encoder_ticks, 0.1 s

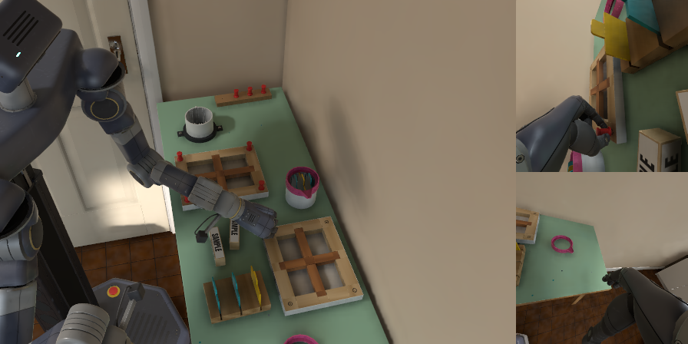R joints 73 45 -47 119 48 -108 21, 405 -336 183, -8 16 -98, 97 -20 -11, 96, tips 15 -12 123, 21 106 124, 4 106 125, -13 107 122, -28 104 102. L joints 29 15 -58 103 -23 -74 -4, 510 156 44, 25 53 -81, -92 40 -3, 1, tips 13 -35 124, 16 -57 126, 6 -45 63, -10 -43 56, -22 -42 51. Torso joints 585. Base. Camera 643 -654 1163, -14 66 -73, 98 22 2
2875,2557,1510,3397,2591,820,2292,96,15,-12,123,21,106,124,4,106,125,-13,107,122,-28,104,102,2379,2220,1384,3221,1791,1206,2008,1,13,-35,124,16,-57,126,6,-45,63,-10,-43,56,-22,-42,51,585,0,0,2048

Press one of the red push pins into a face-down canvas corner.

2870,2560,1509,3394,2590,820,2295,96,15,-12,123,21,106,124,4,106,125,-13,107,122,-28,104,102,2388,2208,1386,3199,1800,1226,2005,0,18,-50,119,19,-39,119,6,-45,64,-10,-43,56,-21,-41,52,584,0,0,2048
